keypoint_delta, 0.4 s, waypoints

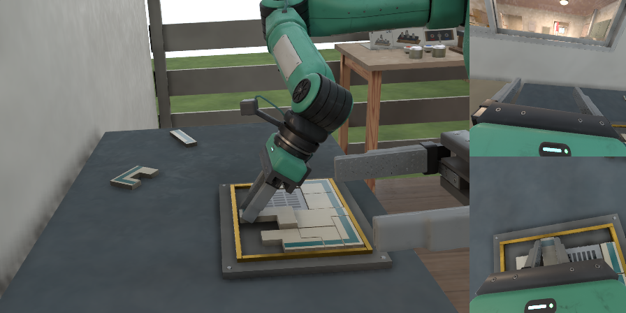R 7 375 725, -56 83 -2, -5 0 100, 28. L 88 158 319, -100 7 -1, -1 7 100, 110. Base. Camera 414, -2 36 93, 100 5 0

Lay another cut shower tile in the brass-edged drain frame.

R500507500500499512501499490 L500500500500500500500500500 B500500500
